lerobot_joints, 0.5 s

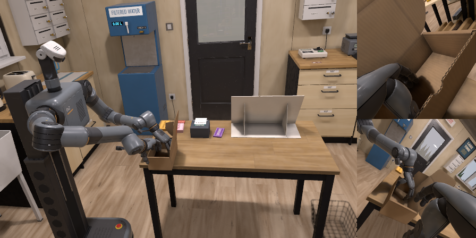R joints 86 78 -99 123 131 -15 -48, 496 -72 961, 9 28 -95, 26 92 30, 70, tips 17 3 124, 27 89 125, 6 90 125, -16 90 121. L joints 5 36 -30 116 23 -66 19, 513 160 826, -4 1 -100, -92 39 4, 70, tips 17 -3 124, 27 -90 125, 6 -90 125, -16 -90 121. Torso joints 676. Base. Camera 808 -1218 1725, -12 89 -44, 99 9 -8
{"right_j1.pos": 86.4, "right_j2.pos": 77.7, "right_j3.pos": -99.1, "right_j4.pos": 123.3, "right_j5.pos": 130.6, "right_j6.pos": -15.3, "right_j7.pos": -47.6, "right_grip.pos": 73, "right_thumb_x.pos": 16.7, "right_thumb_y.pos": 3.4, "right_thumb_z.pos": 123.7, "right_index_x.pos": 27.5, "right_index_y.pos": 89.5, "right_index_z.pos": 124.8, "right_middle_x.pos": 5.6, "right_middle_y.pos": 90.2, "right_middle_z.pos": 124.5, "right_ring_x.pos": -16.5, "right_ring_y.pos": 90.4, "right_ring_z.pos": 121.3, "left_j1.pos": 5.3, "left_j2.pos": 35.5, "left_j3.pos": -29.9, "left_j4.pos": 116.5, "left_j5.pos": 23.0, "left_j6.pos": -66.5, "left_j7.pos": 19.4, "left_grip.pos": 73, "left_thumb_x.pos": 16.7, "left_thumb_y.pos": -3.4, "left_thumb_z.pos": 123.7, "left_index_x.pos": 27.5, "left_index_y.pos": -89.6, "left_index_z.pos": 124.9, "left_middle_x.pos": 5.6, "left_middle_y.pos": -89.6, "left_middle_z.pos": 125.1, "left_ring_x.pos": -16.5, "left_ring_y.pos": -90.3, "left_ring_z.pos": 120.9, "t1.pos": 675.7, "forward.pos": 0.0, "left.pos": 0.0, "turn_left.pos": 0.0}

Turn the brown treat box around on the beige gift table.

{"right_j1.pos": 86.5, "right_j2.pos": 77.7, "right_j3.pos": -99.1, "right_j4.pos": 123.3, "right_j5.pos": 130.6, "right_j6.pos": -15.3, "right_j7.pos": -47.6, "right_grip.pos": 73, "right_thumb_x.pos": 16.8, "right_thumb_y.pos": 3.1, "right_thumb_z.pos": 123.7, "right_index_x.pos": 27.6, "right_index_y.pos": 89.5, "right_index_z.pos": 125.3, "right_middle_x.pos": 5.6, "right_middle_y.pos": 90.2, "right_middle_z.pos": 124.5, "right_ring_x.pos": -16.8, "right_ring_y.pos": 90.0, "right_ring_z.pos": 121.3, "left_j1.pos": 5.0, "left_j2.pos": 35.3, "left_j3.pos": -30.2, "left_j4.pos": 115.4, "left_j5.pos": 22.7, "left_j6.pos": -65.2, "left_j7.pos": 19.1, "left_grip.pos": 72, "left_thumb_x.pos": 17.0, "left_thumb_y.pos": -3.9, "left_thumb_z.pos": 123.7, "left_index_x.pos": 27.8, "left_index_y.pos": -89.7, "left_index_z.pos": 124.8, "left_middle_x.pos": 5.6, "left_middle_y.pos": -89.7, "left_middle_z.pos": 125.1, "left_ring_x.pos": -16.8, "left_ring_y.pos": -90.5, "left_ring_z.pos": 120.9, "t1.pos": 675.7, "forward.pos": 0.0, "left.pos": 0.0, "turn_left.pos": 0.0}
